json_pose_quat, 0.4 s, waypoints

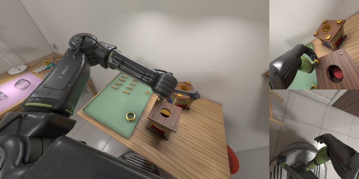R -64 -312 445, 37 52 -77, -37 -67 -64, 96, tips 15 -12 123, 21 106 124, 4 106 125, -13 107 122, -28 104 102. L 415 -17 1027, 0 0 -100, -100 2 0, 9, tips 13 -35 123, 23 -58 124, 6 -60 124, -10 -42 56, -22 -41 51. Base. Head 19 48. Camera 93 24 1424, 63 22 -74, 32 -95 0
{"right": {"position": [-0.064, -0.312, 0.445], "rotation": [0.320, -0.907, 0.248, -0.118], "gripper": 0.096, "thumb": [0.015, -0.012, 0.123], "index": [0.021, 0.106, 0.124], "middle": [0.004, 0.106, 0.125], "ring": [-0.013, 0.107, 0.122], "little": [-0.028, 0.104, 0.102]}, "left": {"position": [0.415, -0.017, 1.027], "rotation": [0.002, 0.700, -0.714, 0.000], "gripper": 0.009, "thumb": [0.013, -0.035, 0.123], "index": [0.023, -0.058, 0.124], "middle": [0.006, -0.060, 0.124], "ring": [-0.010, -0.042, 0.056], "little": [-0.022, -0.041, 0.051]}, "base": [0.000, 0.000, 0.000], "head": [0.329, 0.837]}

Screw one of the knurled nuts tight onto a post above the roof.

{"left": {"position": [0.415, -0.018, 1.024], "rotation": [0.002, 0.699, -0.715, 0.000], "gripper": 0.001, "thumb": [0.017, -0.051, 0.118], "index": [0.022, -0.053, 0.122], "middle": [0.005, -0.053, 0.121], "little": [-0.021, -0.041, 0.051]}}
